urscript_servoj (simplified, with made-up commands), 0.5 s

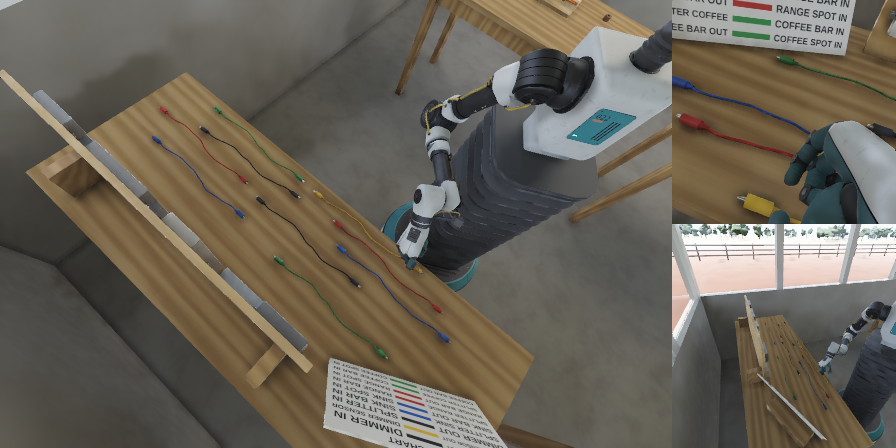R joints -24 23 121 14 -52 49, 364 -281 44, 19 39 -90, 89 -45 0, 12, tips 17 28 107, 18 66 107, 6 43 74, -10 40 66, -22 39 60. Torso joints 427. Base. Camera 716 -582 1009, -39 2 -92, -21 97 11
servoj([-0.4109, 0.4025, 2.1096, 0.2443, -0.9003, 0.8581])
rq_move(223)
set_thumb([0.017, 0.028, 0.107])
set_index([0.018, 0.066, 0.107])
set_middle([0.006, 0.043, 0.074])
set_ring([-0.010, 0.040, 0.066])
set_little([-0.022, 0.039, 0.060])
set_torso([0.427])
set_base([0.000, 0.000, 0.0000])

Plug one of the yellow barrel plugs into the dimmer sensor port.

servoj([-0.3388, 0.2736, 1.9562, 0.2385, -0.8250, 0.7081])
set_thumb([0.017, 0.027, 0.106])
set_index([0.017, 0.066, 0.108])
set_middle([0.006, 0.043, 0.075])
set_ring([-0.010, 0.040, 0.067])
set_little([-0.021, 0.038, 0.060])
